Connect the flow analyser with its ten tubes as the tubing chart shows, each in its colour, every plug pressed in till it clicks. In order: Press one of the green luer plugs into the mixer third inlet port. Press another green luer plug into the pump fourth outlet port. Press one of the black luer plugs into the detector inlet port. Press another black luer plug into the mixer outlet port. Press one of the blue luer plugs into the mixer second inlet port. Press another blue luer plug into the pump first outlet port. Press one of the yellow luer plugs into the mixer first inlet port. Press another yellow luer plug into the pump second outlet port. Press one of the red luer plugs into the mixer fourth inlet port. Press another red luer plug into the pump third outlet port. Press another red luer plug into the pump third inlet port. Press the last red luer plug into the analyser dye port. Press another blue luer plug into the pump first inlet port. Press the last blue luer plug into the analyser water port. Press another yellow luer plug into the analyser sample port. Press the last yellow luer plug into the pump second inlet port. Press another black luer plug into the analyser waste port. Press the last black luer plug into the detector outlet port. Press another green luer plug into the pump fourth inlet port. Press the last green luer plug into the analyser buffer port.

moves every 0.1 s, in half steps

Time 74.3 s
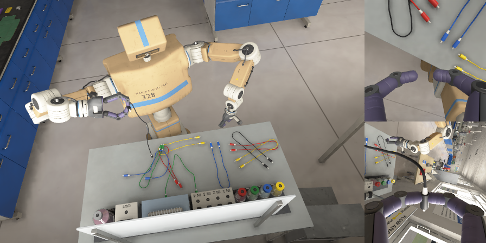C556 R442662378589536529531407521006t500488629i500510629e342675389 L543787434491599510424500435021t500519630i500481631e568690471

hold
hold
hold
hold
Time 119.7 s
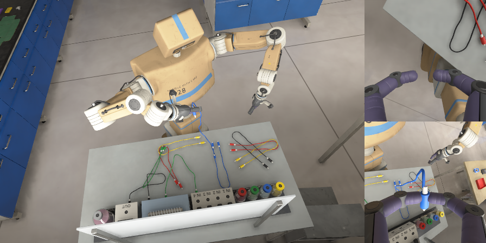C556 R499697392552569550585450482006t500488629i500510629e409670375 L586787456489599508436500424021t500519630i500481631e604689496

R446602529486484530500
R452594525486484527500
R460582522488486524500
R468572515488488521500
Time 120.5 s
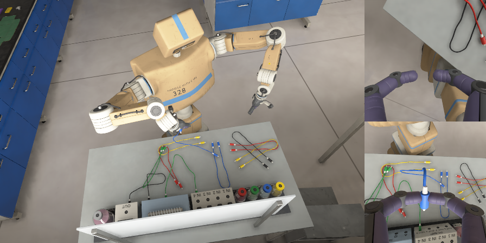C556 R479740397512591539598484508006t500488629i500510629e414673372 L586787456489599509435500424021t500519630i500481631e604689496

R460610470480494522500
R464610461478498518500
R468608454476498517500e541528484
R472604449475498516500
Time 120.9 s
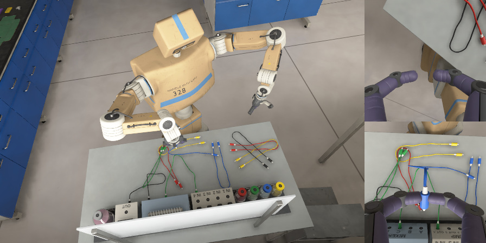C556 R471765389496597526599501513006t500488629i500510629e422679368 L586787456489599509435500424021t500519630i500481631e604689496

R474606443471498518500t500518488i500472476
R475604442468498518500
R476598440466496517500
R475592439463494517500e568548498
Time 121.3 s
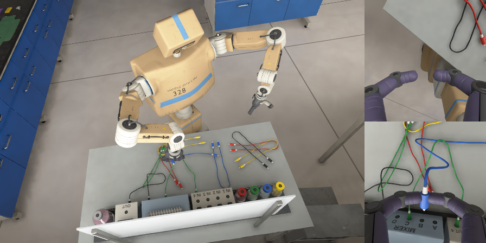C556 R465788375482598504598517513006t500488629i500510629e434689365 L586787456489599508435500424021t500519630i500481631e604689496

R481582441468494515500e563546501
R490570446473494512500
R496564443479496507500e531558499
R500560439487498500500e508564496
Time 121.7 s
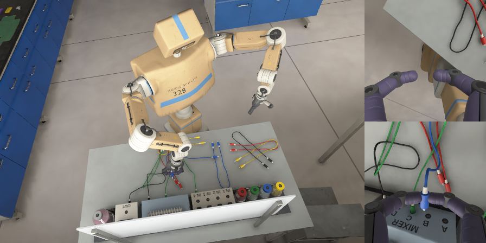C556 R462805362472595485595529513006t500488629i500510629e444700366 L586787456489599508435500424021t500519630i500481631e604690496

R503558436493500499500e498568496 Le500504497
R506552435e502558501
R505544440e505552504
R506536451e508544506
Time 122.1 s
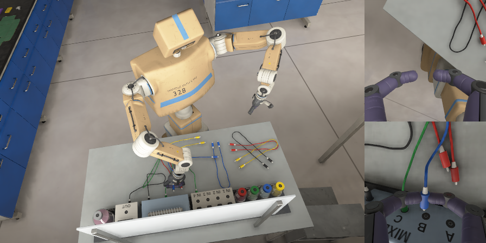C556 R463817348472594483594531513006t500488629i500510629e445713366 L586787456489599508436500424021t500519630i500481631e604690496

R504518475
R502502491
hold
R499496502
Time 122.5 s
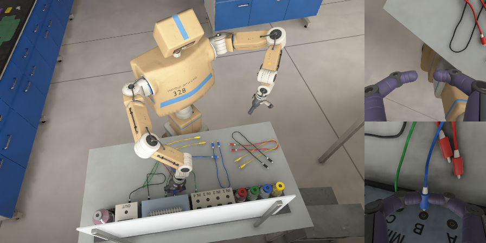C556 R464819344472594482595530512006t500488629i500510629e445716366 L586787456489599508435500424021t500519630i500481631e604690496

hold
R498498499
R500498490503500500500
R501500483
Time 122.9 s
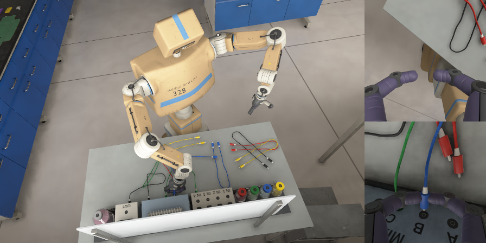C556 R464820343473595483595530513006t500488629i500510629e446716366 L586787456489599509436500424021t500519630i500481631e604690496

R500498484503500500500e503518502
R499498489
R496498492
R501496493
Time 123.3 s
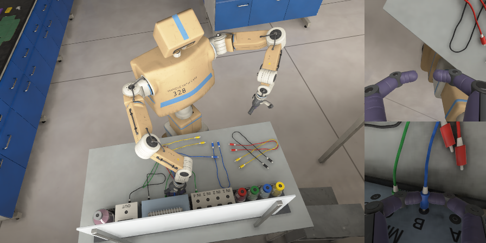C556 R464820340473595485595530513006t500488629i500510629e445718366 L586787456489599509435500424021t500519630i500481631e604690496

R502496488
R501496483
R501498480
R502498478
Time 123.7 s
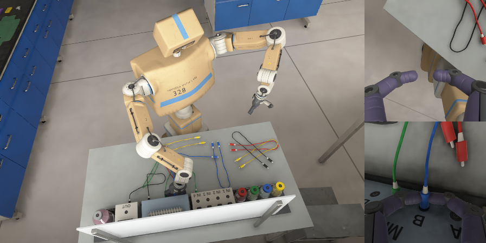C556 R464820339472595485595530513006t500488629i500510629e447719367 L586787457489599508436500424021t500519630i500481631e604690496

hold
Rt500518487i500472479
R499496492
R499496494
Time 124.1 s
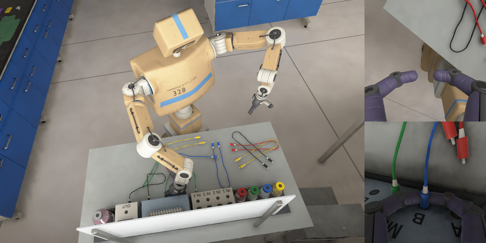C556 R464820338472595485595530513006t500488629i500510629e447719367 L586787457489599508435500424021t500519630i500481631e604690496

hold
hold
hold
R499498502
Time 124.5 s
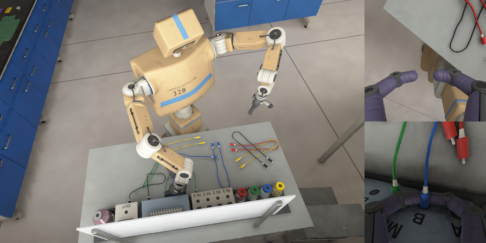C556 R464820338472595485595530513006t500488629i500510629e447719367 L586787456489599508435500424021t500519630i500481631e604690496

R498498506
R499498507
hold
R498496506
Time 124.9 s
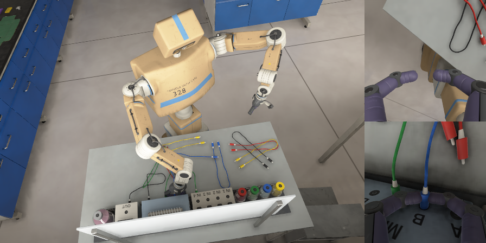C556 R464820338473595484595529513006t500488629i500510629e446719367 L586787456489599509435500424021t500519630i500481631e604690496

hold
hold
R499498502t500514491i500477484
R500498500t500505497i500491495
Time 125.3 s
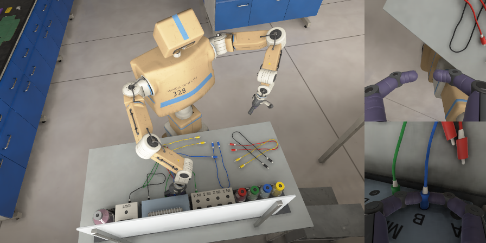C556 R464820338473595485595529513006t500488629i500511630e446719367 L586787456489599508435500424021t500519630i500481631e604690496

Rt500499500i500500501
Rt500497500i500503500
Rt500496500i500504500
Rt500494500i500508500
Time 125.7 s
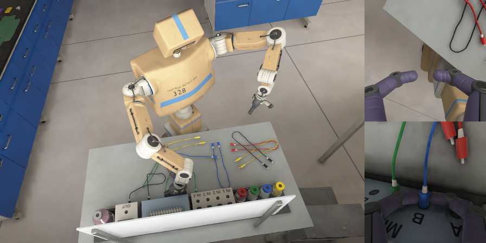C556 R465820338473595484595529513014t500483629i500514630e446719367 L586787456489599509436500424021t500519630i500481631e604690496

Rt500493501
R496494505t500497500i500505500
R499482517t500500501i500501500
R503468528t500502500
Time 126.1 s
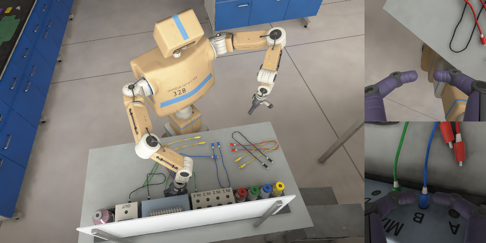C556 R465818340473595484595529513023t500479630i500519630e446718366 L586787456489599509435500424021t500519630i500481631e604690496

R501462534
R498458537500498500500
R491448544503492500500
R489438555507482498500e471448492
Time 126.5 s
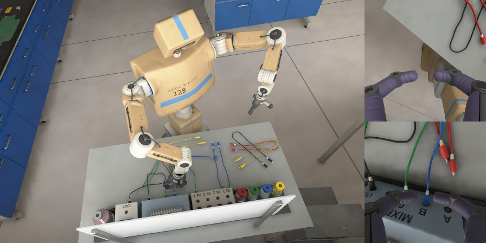C556 R464808349474595484594528518022t500481630i500519630e441711364 L586787456489599509435500424021t500519630i500481631e604690496

R499442571513466493500e471440495
R518454583517452488500e480456499
R538476584518440487500e494476501
R557500576517434485500
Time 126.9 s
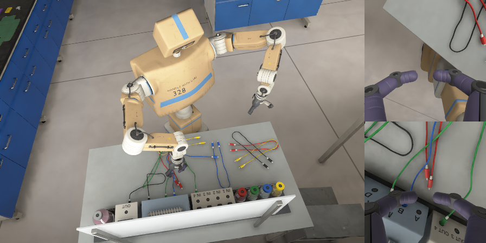C556 R471800366489599487582517555022t500481630i500519630e436701364 L586787456489599509436500424021t500519630i500481631e604690496

R565512572515432484500
R566514571512432482500e514528501
R569514571508438481500e523528503
R568516572505442481500e536524506
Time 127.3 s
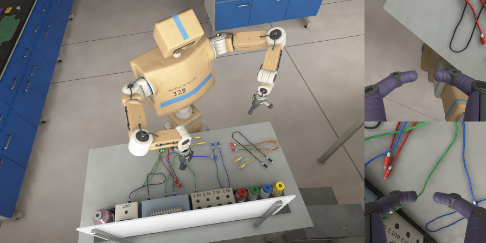C556 R486804381506600493547503588022t500481630i500519630e441706364 L586787456489599508435500424021t500519630i500481631e604690496

R557512561501458486500
R542510544500474490500
R524504524
R505500509501498498500
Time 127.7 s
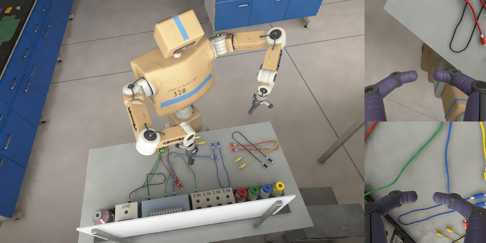C556 R495806389513599495531501595022t500481630i500519630e448709366 L586787456489599508435500424021t500519630i500481631e604690496

hold
hold
hold
hold
R497498498
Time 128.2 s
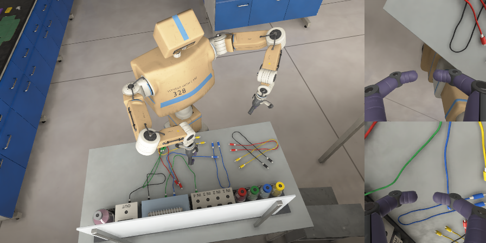C556 R494806389513599496531500595022t500481630i500519630e448709366 L586787456489599508435500424021t500519630i500481631e604690496

hold
hold
hold
B501501505
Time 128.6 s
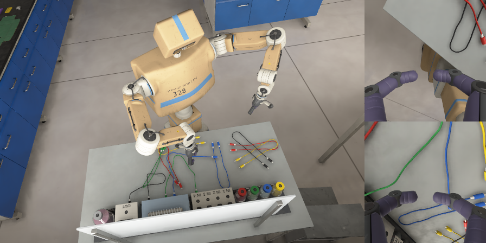C556 R494806389513599496531500595022t500481630i500519630e447709366 L586787456489599509435500424021t500519630i500481631e604690496

B503505518
B506511535
B509515551
B510517558
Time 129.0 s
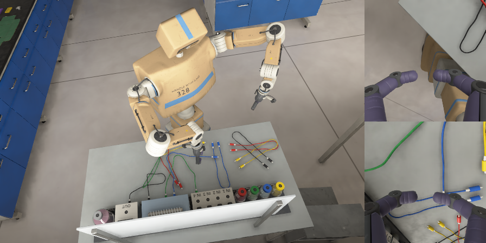C556 R507806391513599497522500597022t500481630i500519630e463709364 L592787467489599508443500418021t500519630i500481631e607690509

B509518560
B508516553
B507512540
B504506521
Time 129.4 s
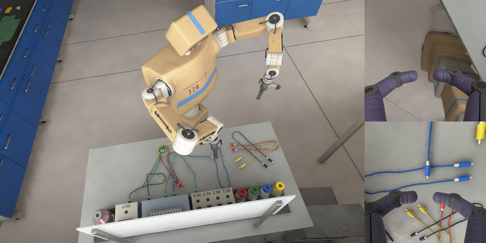C556 R529806399513599499507500600022t500481630i500519630e488709365 L601787487487599505456499410021t500519630i500481631e608690530

hold
hold
hold
hold
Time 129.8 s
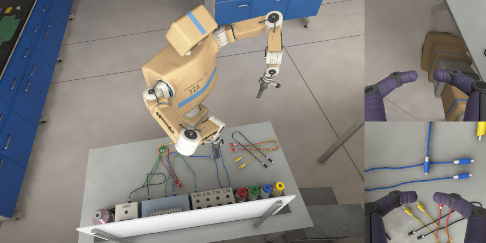C556 R530806399514599499506500600022t500481630i500519630e490709365 L601787488488599506457500410021t500519630i500481631e608690531

hold
hold
hold
R489526501
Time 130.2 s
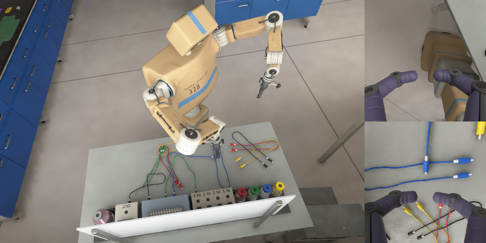C556 R530806399514599499506500600022t500481630i500519630e490709365 L601787488487599505457500410021t500519630i500481631e608690531

R480556502
R478568503
R479568504
R483554502
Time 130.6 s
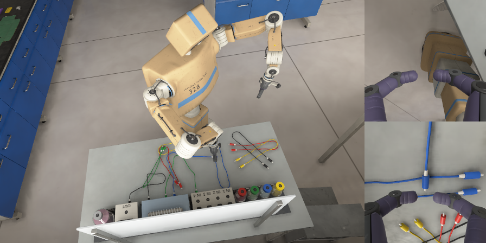C556 R526820399513599499506500600022t500481630i500519630e489719365 L601787488488599505457500410021t500519630i500481631e608690531

R490536503
R494528501
R496526502
R496516502
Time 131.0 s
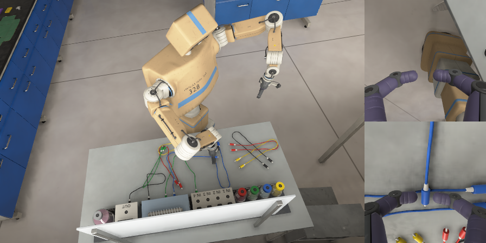C556 R525828399513599499506500600022t500481630i500519630e489725366 L601787488488599505457500410021t500519630i500481631e608690531

hold
hold
hold
Rt500504500i500495500
hold
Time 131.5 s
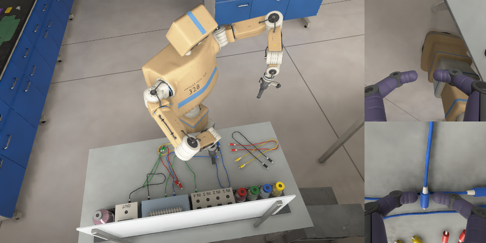C556 R525829400514599499506500600018t500482630i500517630e488726366 L601787488488599505457500410021t500519630i500481631e608690531

Rt500504500
Rt500503500i500495500
Rt500503500i500495500
Rt500503500i500495500
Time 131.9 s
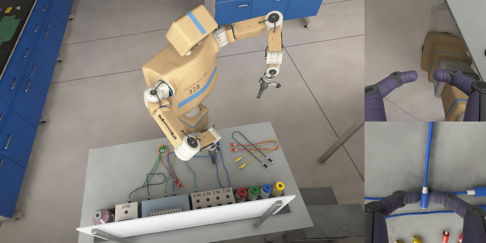C556 R525829400514599499506500600010t500486630i500512631e488726366 L601787488488599505457500410021t500519630i500481631e608690531

Rt500502498i500495497
Rt500510493i500484489
Rt500517487i500474479
Rt500518487i500473478
